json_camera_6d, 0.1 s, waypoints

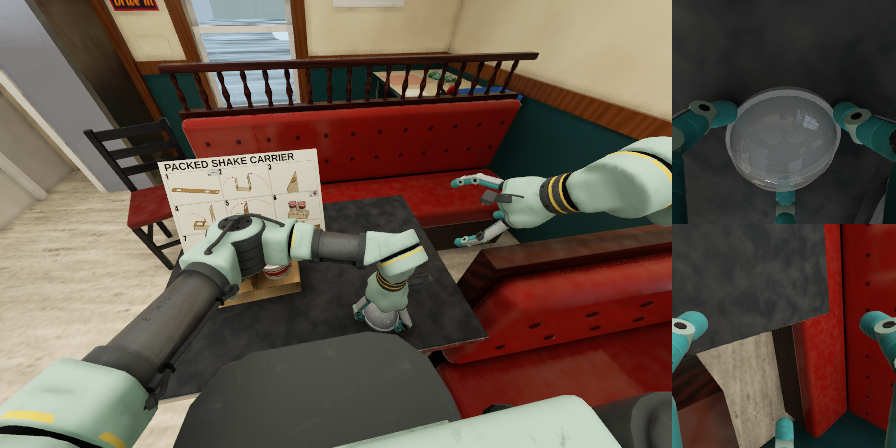R 305 -24 497, -26 13 96, 49 -84 24, 132, tips 0 -74 147, 64 37 147, -64 37 147. L 111 218 560, 0 71 70, 68 52 -52, 85, tips 0 52 147, 45 -24 146, -43 -23 146. Base. Camera 565, 0 -71 -71
{"right": {"position": [0.305, -0.024, 0.497], "rotation": [-0.833, -0.532, -0.152, 0.491, -0.837, 0.242], "gripper": 0.132, "thumb": [0.000, -0.074, 0.147], "index": [0.064, 0.037, 0.147], "middle": [-0.064, 0.037, 0.147]}, "left": {"position": [0.111, 0.218, 0.560], "rotation": [0.733, -0.480, 0.482, 0.680, 0.516, -0.521], "gripper": 0.085, "thumb": [0.000, 0.052, 0.147], "index": [0.045, -0.024, 0.146], "middle": [-0.043, -0.023, 0.146]}, "base": [0.000, 0.000, 0.000]}

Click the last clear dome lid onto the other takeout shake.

{"right": {"position": [0.305, -0.024, 0.497], "rotation": [-0.835, -0.530, -0.149, 0.486, -0.837, 0.253], "gripper": 0.133, "thumb": [0.000, -0.074, 0.147], "index": [0.064, 0.037, 0.147], "middle": [-0.064, 0.037, 0.147]}, "left": {"position": [0.100, 0.182, 0.518], "rotation": [0.733, -0.478, 0.484, 0.680, 0.516, -0.521], "gripper": 0.068, "thumb": [0.000, 0.042, 0.146], "index": [0.025, -0.015, 0.144], "middle": [-0.023, -0.014, 0.143]}, "base": [0.000, 0.000, 0.000]}
